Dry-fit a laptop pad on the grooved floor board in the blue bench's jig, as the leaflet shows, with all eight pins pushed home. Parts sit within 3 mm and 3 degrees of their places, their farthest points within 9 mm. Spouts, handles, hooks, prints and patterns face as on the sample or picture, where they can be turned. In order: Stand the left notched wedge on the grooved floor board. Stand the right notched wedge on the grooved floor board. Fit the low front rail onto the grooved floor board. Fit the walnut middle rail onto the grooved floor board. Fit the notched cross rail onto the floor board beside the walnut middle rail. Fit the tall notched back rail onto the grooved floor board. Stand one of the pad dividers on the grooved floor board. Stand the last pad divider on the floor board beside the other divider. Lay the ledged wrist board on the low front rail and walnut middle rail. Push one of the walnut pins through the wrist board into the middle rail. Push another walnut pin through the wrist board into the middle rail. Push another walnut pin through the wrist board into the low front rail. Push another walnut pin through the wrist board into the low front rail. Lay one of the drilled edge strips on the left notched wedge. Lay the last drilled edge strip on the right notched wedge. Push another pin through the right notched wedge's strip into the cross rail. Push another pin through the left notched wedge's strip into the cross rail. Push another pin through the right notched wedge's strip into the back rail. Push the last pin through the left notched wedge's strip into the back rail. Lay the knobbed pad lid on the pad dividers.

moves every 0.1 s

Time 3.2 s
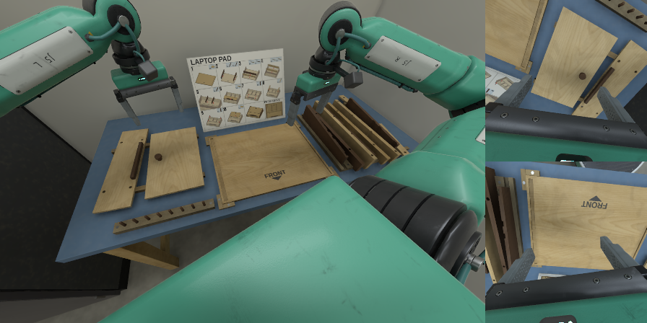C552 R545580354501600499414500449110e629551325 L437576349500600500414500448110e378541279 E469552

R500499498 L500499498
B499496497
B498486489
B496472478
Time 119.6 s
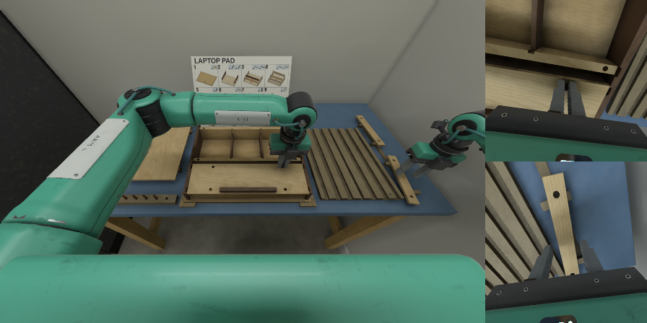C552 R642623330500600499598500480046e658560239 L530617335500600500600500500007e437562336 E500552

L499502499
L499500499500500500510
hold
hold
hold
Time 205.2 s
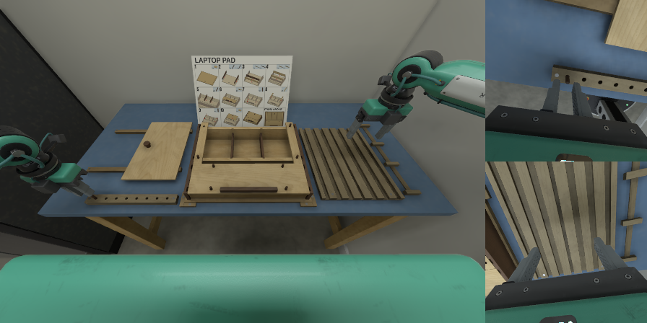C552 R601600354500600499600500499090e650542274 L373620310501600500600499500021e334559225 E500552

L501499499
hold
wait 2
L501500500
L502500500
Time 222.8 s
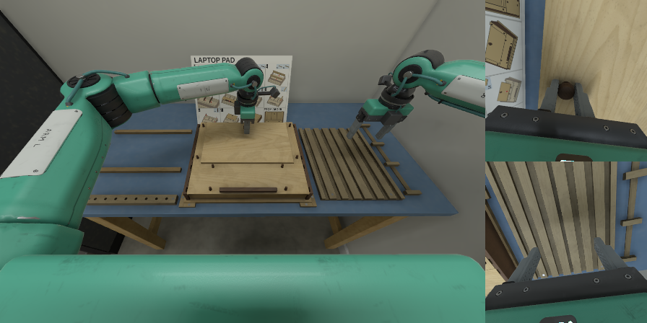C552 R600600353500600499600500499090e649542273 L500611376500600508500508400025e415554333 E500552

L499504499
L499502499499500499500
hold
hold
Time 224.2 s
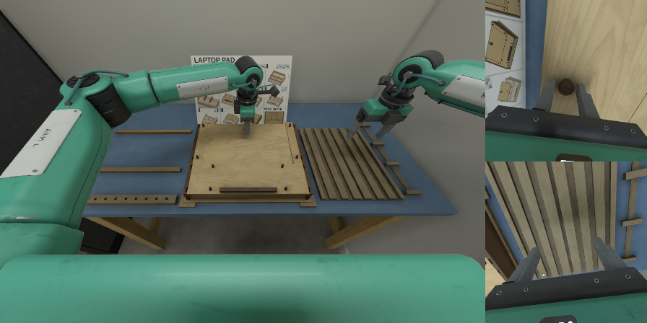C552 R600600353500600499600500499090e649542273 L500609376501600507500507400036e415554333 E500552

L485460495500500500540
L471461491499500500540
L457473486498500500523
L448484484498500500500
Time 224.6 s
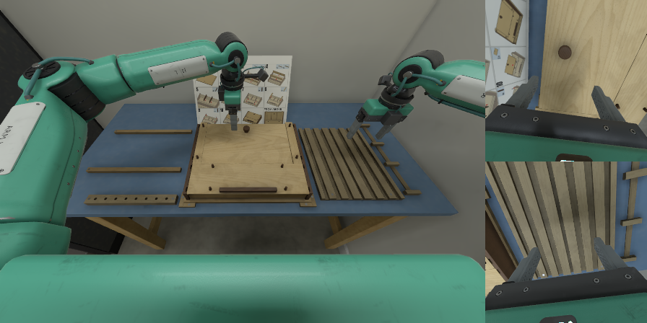C552 R600600353500600499600500499090e649542274 L486596372501600506500506400090e404547330 E500552

L444487484498500500500
L445488483497500500500
L445489482497500500500
L447490483497500501500
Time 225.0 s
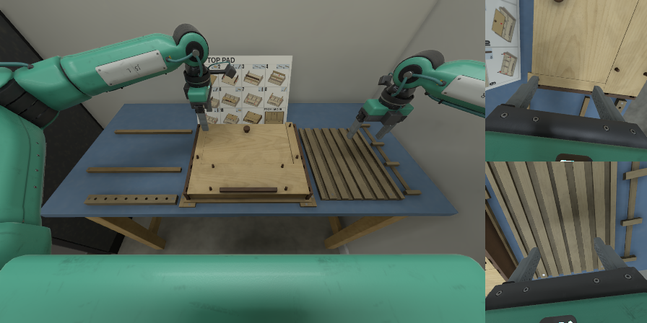C552 R601600353500600499600500499090e650542274 L466591365501600503500503400090e383546321 E500552

L450491484
L460492487498500500500e472496479
L473494491e481498485
L485496495e493500494
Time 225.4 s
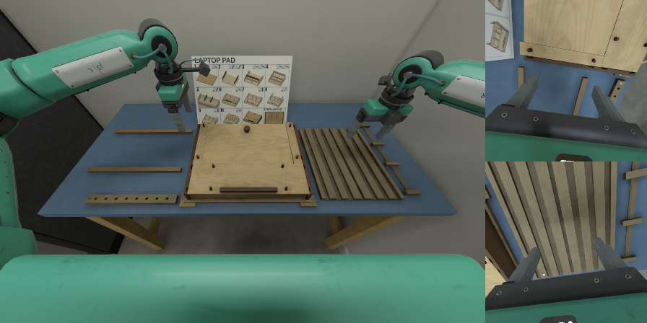C552 R601600353500600499600500499090e650542274 L449588360501600500500500400090e371546312 E500552

hold
hold
hold
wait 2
L499500499500500500500
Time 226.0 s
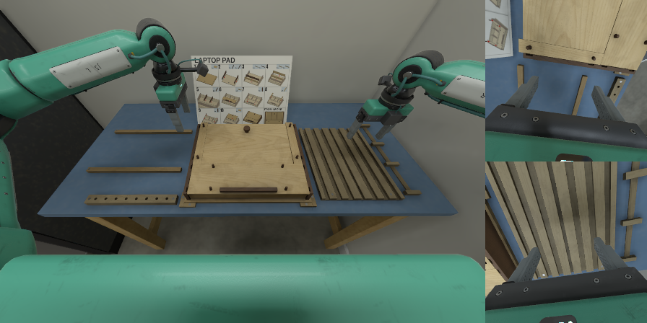C552 R601600353500600499600500499090e650542274 L448588360501600500500500400090e370546311 E500552

hold
hold
hold
hold
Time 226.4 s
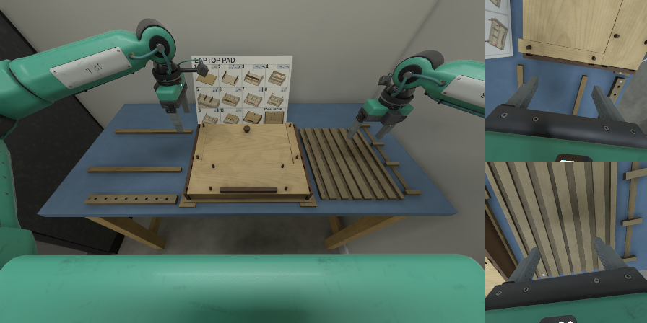C552 R601600353500600499600500499090e650542274 L448588360501600500500500400090e370546311 E500552

hold
hold
hold
hold
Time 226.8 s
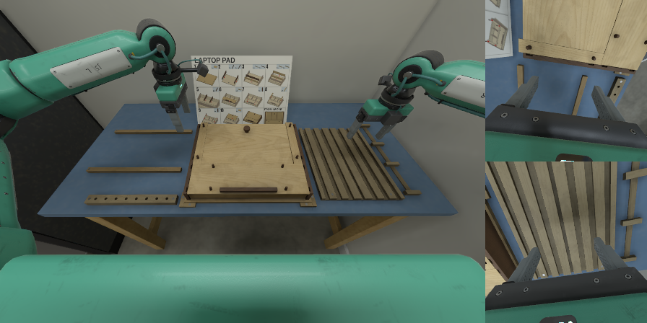C552 R601600353500600499600500499090e650542274 L448588360501600500500500400090e370546311 E500552

done
